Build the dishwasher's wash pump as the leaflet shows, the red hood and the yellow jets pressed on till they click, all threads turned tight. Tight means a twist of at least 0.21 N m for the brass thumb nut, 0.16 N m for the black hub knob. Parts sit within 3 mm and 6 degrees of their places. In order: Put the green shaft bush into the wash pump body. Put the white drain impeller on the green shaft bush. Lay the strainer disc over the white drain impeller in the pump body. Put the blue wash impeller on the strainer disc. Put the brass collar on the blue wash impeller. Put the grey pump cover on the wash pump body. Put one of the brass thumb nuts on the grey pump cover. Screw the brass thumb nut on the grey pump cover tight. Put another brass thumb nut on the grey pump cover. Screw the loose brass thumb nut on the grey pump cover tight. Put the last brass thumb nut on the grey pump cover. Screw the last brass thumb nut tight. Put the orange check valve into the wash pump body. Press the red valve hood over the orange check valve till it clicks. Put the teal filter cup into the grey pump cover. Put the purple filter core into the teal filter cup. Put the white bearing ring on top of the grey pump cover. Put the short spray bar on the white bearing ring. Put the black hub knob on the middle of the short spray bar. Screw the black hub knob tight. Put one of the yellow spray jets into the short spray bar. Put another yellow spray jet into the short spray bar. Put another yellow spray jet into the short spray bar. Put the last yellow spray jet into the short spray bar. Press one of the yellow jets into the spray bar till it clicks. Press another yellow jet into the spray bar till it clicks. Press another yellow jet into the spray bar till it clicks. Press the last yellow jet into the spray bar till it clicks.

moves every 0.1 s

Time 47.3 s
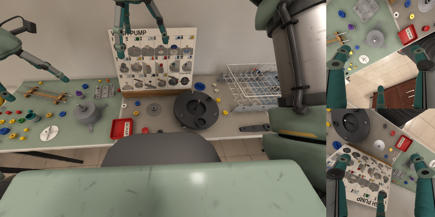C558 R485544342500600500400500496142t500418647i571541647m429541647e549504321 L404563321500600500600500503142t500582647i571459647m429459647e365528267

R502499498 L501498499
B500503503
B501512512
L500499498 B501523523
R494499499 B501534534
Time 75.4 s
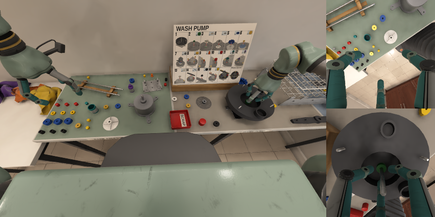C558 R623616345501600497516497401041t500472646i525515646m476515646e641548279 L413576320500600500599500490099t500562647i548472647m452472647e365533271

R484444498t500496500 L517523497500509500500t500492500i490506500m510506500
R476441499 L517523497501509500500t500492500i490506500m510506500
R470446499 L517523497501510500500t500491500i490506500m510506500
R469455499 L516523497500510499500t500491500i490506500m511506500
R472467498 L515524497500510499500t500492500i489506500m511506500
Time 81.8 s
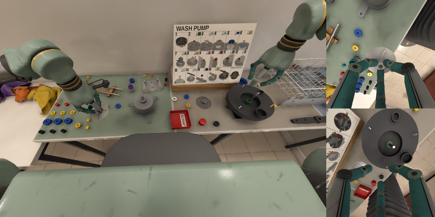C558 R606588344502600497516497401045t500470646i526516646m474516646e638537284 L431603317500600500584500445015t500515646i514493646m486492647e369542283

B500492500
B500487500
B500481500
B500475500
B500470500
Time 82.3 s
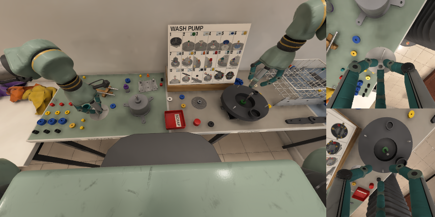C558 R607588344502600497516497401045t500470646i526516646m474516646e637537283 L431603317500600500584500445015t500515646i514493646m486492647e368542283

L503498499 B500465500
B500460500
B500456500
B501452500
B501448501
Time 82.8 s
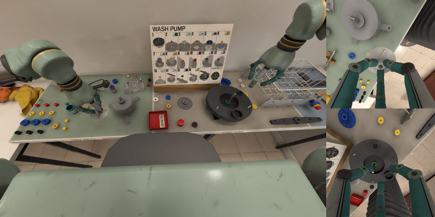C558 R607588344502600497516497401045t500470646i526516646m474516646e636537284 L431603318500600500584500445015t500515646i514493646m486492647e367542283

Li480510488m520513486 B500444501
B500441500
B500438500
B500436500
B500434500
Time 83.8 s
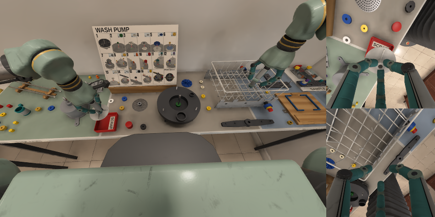C558 R606588344502600497516497401045t500470646i526516646m474516646e634537283 L431603317500600500584500445015t500515646i513492646m486492646e365542283

B500431500
B500432500
B501434500
B501436500
B500438500
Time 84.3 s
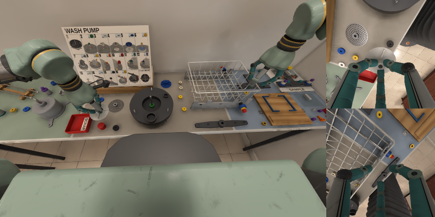C558 R606588344501600497516497401045t500470646i526516646m474516646e634537283 L431603317500600500584500445015t500515646i513492646m486492646e365542283

B500441501
B500444501
B500448500
B500452500
B500456500
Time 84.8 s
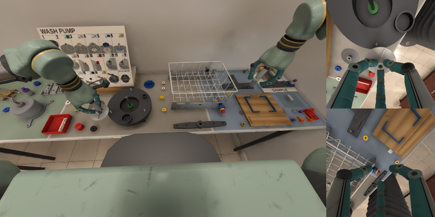C558 R606588344501600497516497401045t500470646i526516646m474516646e635537284 L430603317500600500584500445015t500515646i513492646m486492646e366542283

B500460500
B500465500
B501470500
B501476500
B500481500
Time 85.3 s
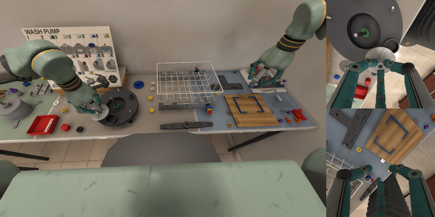C558 R606589344501600497516497401045t500470646i526516646m474516646e637537284 L430603317500600500584500445015t500515646i513492646m486492646e368542283

B500487500
B500492500
hold
hold
hold
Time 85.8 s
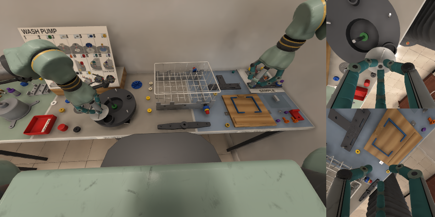C558 R606588344502600497516497401045t500470646i526516646m474516646e638537284 L431603317500600500584500445015t500515646i513492646m486492646e369542283

hold
hold
L502489502500499500500
L504479509500497500500
L508472525500491500500m521512487
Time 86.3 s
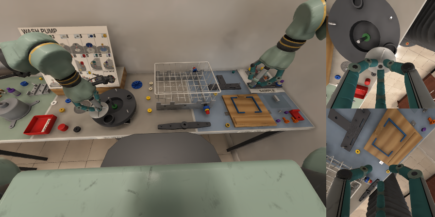C558 R606588344502600497516497401045t500470646i526516646m474516646e638537284 L432599320500600500585500447015t500515646i513492646m486492646e370541284

L512472539500485500500
L514483544500483500500
L513496539501485500500
L508509524501490500500
L503513510501494500500
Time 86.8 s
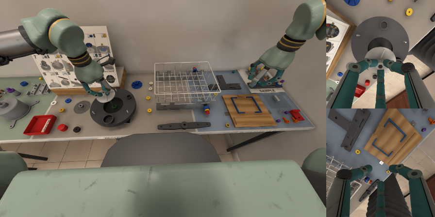C558 R606589344502600497516497401045t500470646i526516646m474516646e638537283 L437596336500600500594500467015t500515646i513492646m486492646e378538296

L499512501
L499507499
hold
hold
hold
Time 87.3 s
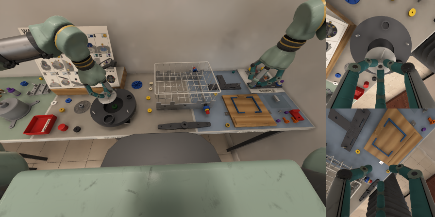C558 R606588344502600497516497401045t500470646i526516646m474516646e638537283 L437598337500600500595500468015t500515646i513492646m486492646e378540297

hold
hold
hold
hold
L499499498
hold
hold
L499499499
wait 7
L500501499499500500500t499484492i481510489m521512486
L501504499498500500500
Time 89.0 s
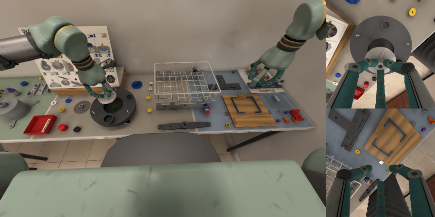C558 R606588344502600497516497401045t500470646i526516646m474516646e638537283 L437599336500600500595500468015t500515646i513492646m486492646e378540296

L501505499
L500504499
L500503499
L499503498
L499503498
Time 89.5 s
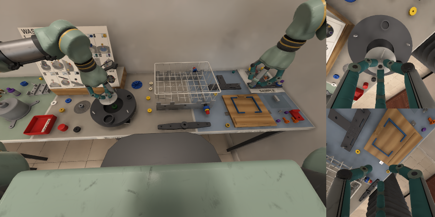C558 R606588344502600497516497401045t500470646i526516646m474516646e638537283 L437601336500600499595500468015t500515646i514492646m486492646e379541297

L499503499
L499504499
L499506499
L499507499
L499508499
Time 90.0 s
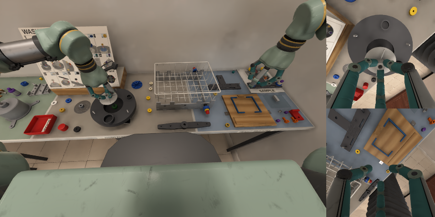C558 R606588344501600497516497401045t500470646i526516646m474516646e638537284 L437601337500600499595500468015t500515646i514492646m486492646e379541298

L499509499
L499510499
hold
L499508498
hold
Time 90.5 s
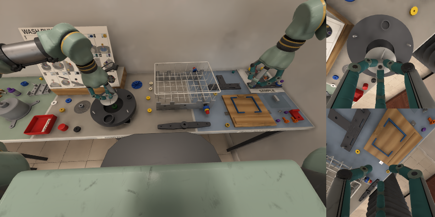C558 R606588345501600497516497401045t500470646i526516646m474516646e637537284 L437602337500600499595500468015t500515646i514492646m486492646e379542298

hold
hold
L499512499t499478487i472514481m528517479
L499519499t499475484i469516477m532519475
L499524498t499475484i468516476
L499526498m532519474
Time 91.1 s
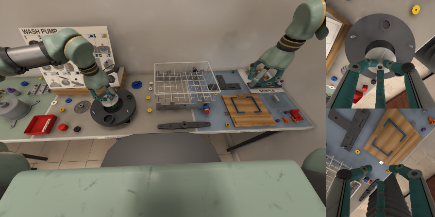C558 R606588345501600497516497401045t500470646i526516646m474516646e637537284 L437606337500600499595500468014t500513645i513492646m486491646e379544298

L499527499t499476485m532520474
L498527499i469518475m532519475
L498527499
L498526498
L499525498
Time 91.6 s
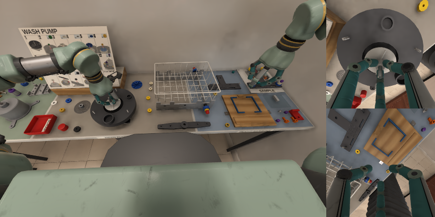C558 R606588345501600497516497401045t500470646i526516646m474516646e637537284 L437615337500600499595500468014t500514645i513493646m487491646e379549299

L499523498
L499522499
L498520499
L498516498
L498514498
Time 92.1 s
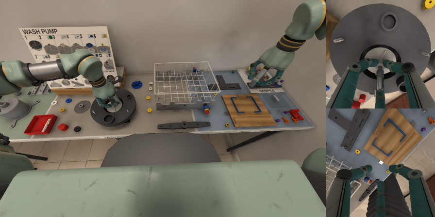C558 R606588345501600497516497401045t500470646i526516646m474516646e637537285 L437620337500600499595500468014t500514645i514494645m487491644e379552299

L498510498
L498505499
L498502499
L499499498
L499498498
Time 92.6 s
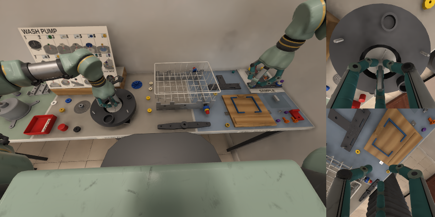C558 R606588345502600497516497401045t500470646i526516646m474516646e637537284 L437620337500600499595500468014t500514645i514494645m487491645e379551299

hold
hold
L499498498t500481489i475513483m525515483
Lt500493497i491505496m509506496
L499496498t500501500i501500500m499500500
L499493499t500502500i501499500m498499500
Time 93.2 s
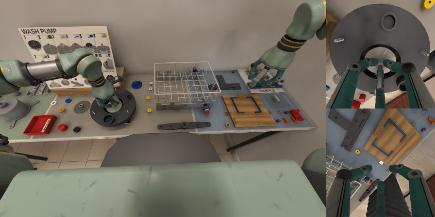C558 R606588344502600497516497401045t500470646i526516646m474516646e638537283 L437619336500600499595500468017t500516646i515493646m486491646e379551298

L499483499t500502499i502499499m497499499
L499471499t500503499i502498499m497498499
L496460499t500506500i505496500m495498500
L492456500500499500500t500506501m496498501
L482462502500496500500i503497501m496499501
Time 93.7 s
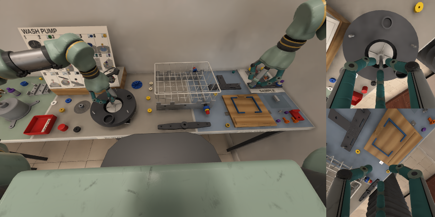C558 R606588344502600497516497401045t500470646i526516646m474516646e638537283 L436606336500600499595500468028t500522646i520490646m481488645e378544297

L472472504500491500500t500502501
L458488505500484500500
L448501507500479500500
L439515508500472500500
L435525509501468500500
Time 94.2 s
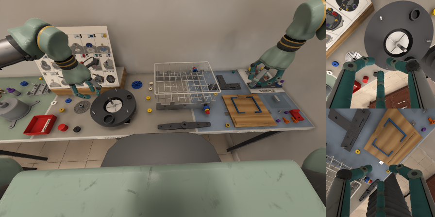C558 R606588344501600497516497401045t500470646i526516646m474516646e638537283 L417602340501600499600499494032t500524647i521488647m479488646e371543286

L433532509501465501500
L434535509501465501500m500500501
L439534508501469501500
L446530507501475501500
L460521505501483501500
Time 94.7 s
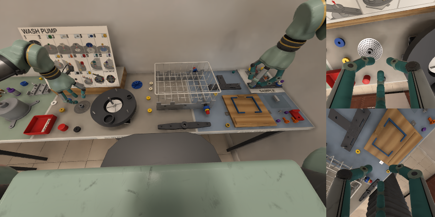C558 R606588344502600497516497401045t500470646i526516646m474516646e638537283 L388617344501600500590500544032t500524647i521488647m479488647e366551277

L474513503500490501500
L486506501500495501500
L494502500
L498500499
hold
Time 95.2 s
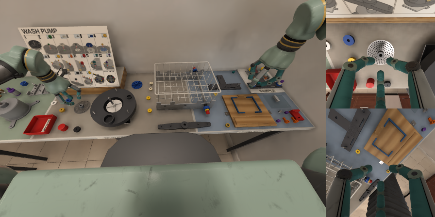C558 R606588344502600497516497401045t500470646i526516646m474516646e638537283 L380621345500600500585501553032t500524647i521488647m479488647e366552277

L500499499
hold
L500499499500499500500
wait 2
L500508499
L500519499
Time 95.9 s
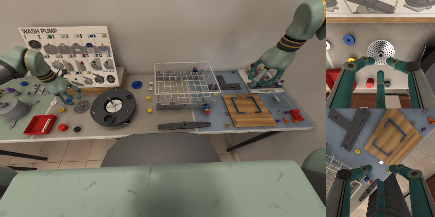C558 R606588344502600497516497401045t500470646i526516646m474516646e638537283 L380622345500600500585501553032t500524647i521488647m479488647e366553277

L500528498
L499529499
L499525499
L500519499
L501512499
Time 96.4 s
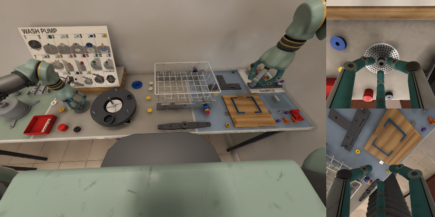C558 R606588344502600497516497401045t500470646i526516646m474516646e638537283 L380635345500600499585501553032t500524647i521488647m479488647e367558278

L501506499
hold
hold
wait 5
L501500499t500495500i495502500m505503500
hold
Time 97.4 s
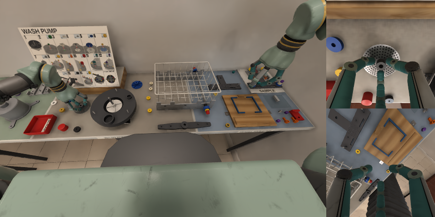C558 R606588344502600497516497401045t500470646i526516646m474516646e638537283 L380636345500600499584501554030t500523647i520489647m480488647e367559278

Lt500495500i495502500m505503500
L500499499t500495500i495503500m505503500
Lt500495500i495503500m505503500
L500498499t500499499i499501499m502501499
L500489499t500494497i493504496m508505495
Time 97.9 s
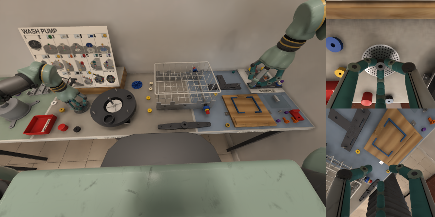C558 R606588344502600497516497401045t500470646i526516646m474516646e638537284 L380636345500600499585501553020t500518647i516491647m485491648e367559279

L500478499t500489494i487508492m514508491
L502462499t500486493i483510490m517510490
L506452498500501500500m516509491
L513448497500504500500
L521450495500509500500
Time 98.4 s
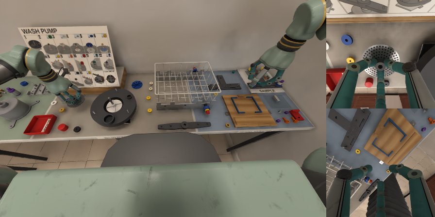C558 R606588344502600497516497401045t500470646i526516646m474516646e638537283 L382621345500600500585500552017t500517646i515491646m486492646e366552277

L531454494500513500500
L540459493500516500500
L550464492500519500500
L558469490499522500500
L564474489499524500500
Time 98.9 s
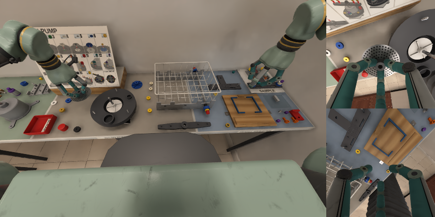C558 R606588344502600497516497401045t500470646i526516646m474516646e638537284 L404601342499600500597501524017t500517646i515491646m486492646e367545280

L567478489499524500500e517484528
L567481489500523500500
L564484489500520499500
L553494490500516499500
L540504492500512499500
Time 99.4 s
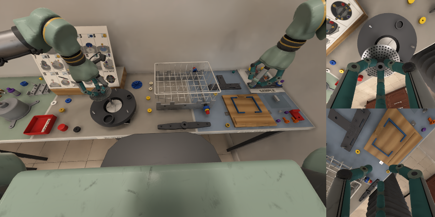C558 R606588344502600497516497401045t500470646i526516646m474516646e638537283 L432595337499600500600501491017t500517646i515491646m486492646e376539293

L524512495500507500500
L511514497500504500500
L502511498i483510490m516507491
L499506499
L499502499500500499500
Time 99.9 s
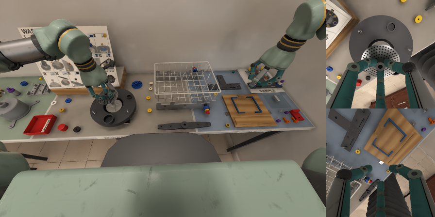C558 R606588344502600497516497401045t500470646i526516646m474516646e638537283 L437600336499600500599501486017t500516646i515491646m486492646e379541297

Lt500492497i488507494m511505495
hold
L499499499
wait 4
L499499498
hold
L499499499
hold
hold
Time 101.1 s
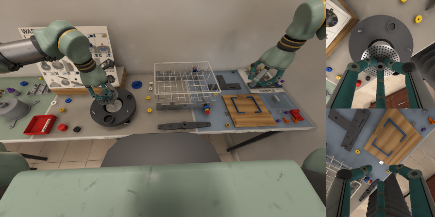C558 R606588344502600497516497401045t500470646i526516646m474516646e638537283 L437601337499600500599501486018t500517646i515491646m486492646e378542297

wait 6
L500501498
L500503497501500499500
L500504497
L500504498
L500504499
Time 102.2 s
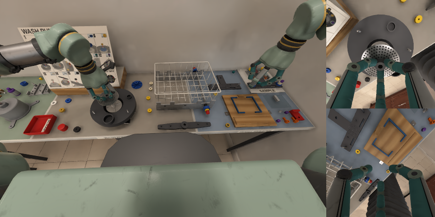C558 R606588344502600497516497401045t500470646i526516646m474516646e638537283 L437602336500600501599500486018t500517646i515491646m486492646e378543296

L499503499
L499502499
Li487507493m511505495
hold
hold
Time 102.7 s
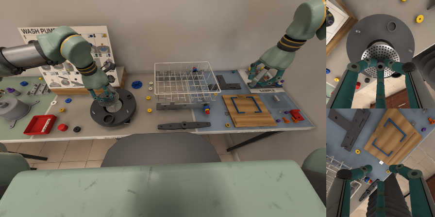C558 R606588344502600497516497401045t500470646i526516646m474516646e638537283 L437604336500600501599500486018t500517646i515491646m486492647e378544296

L500506499
L500514499
L500522499
L499524499
L499522499
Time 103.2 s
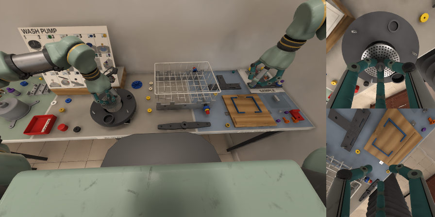C558 R606588344502600497516497401045t500470646i526516646m474516646e638537283 L437611336500600500599500486018t500517646i515491646m486492647e378548297

L499517498
L499510498
hold
hold
L500499499
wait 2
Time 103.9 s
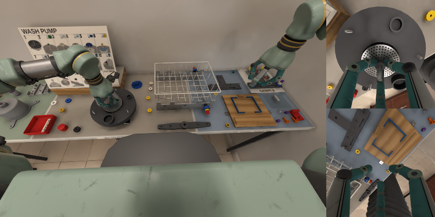C558 R606588344502600497516497401045t500470646i526516646m474516646e638537283 L437616336500600501599500486018t500517646i515491646m486492647e378550297

hold
Lt500496498i493504497m506503498
L499498499t500499500i499500500m501500500
L499496499t500502500i501499500m499499500
L499494499t500503500i502499500m498499500
L500485501t500504499i503498499m497498499
L499477506t500506500i506497500m494496500
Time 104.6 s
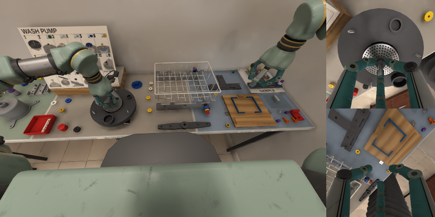C558 R606588344502600497516497401045t500470646i526516646m474516646e638537283 L437613337500600501599500486025t500521646i518489646m483490647e378549297

L497473522i505498500
L495475537500497500500m496498500
L495482541500483500500
L495489537500467500500
L495494528500459500500
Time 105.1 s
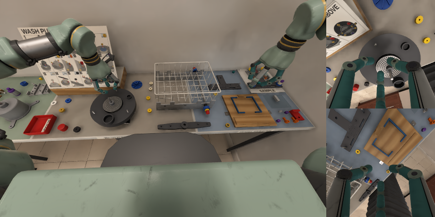C558 R606588344502600497516497401045t500470646i526516646m474516646e638537283 L435604351500600500600500505034t500525647i522488647m478487647e383544302

L496496521500460500500
L497497514500469501500
L498497510500478501500
L498497506500488500500
hold
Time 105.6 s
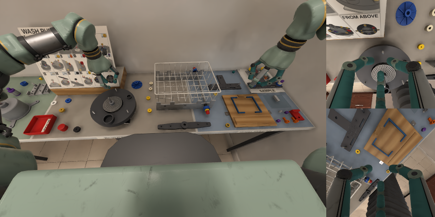C558 R606588344502600497516497401045t500470646i526516646m474516646e638537283 L434603358500600499587500549034t500525647i522488647m478487647e387545306

hold
hold
B500500499
B500500489
B500500472
B500500456
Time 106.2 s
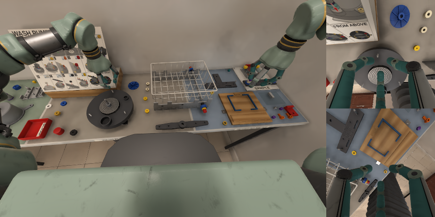C558 R607588344502600497516497401045t500470646i526516646m474516646e638537285 L434603358500600500587500550034t500525647i522488647m478487647e386545304

B500500449
B500500453
B500500467
hold
hold
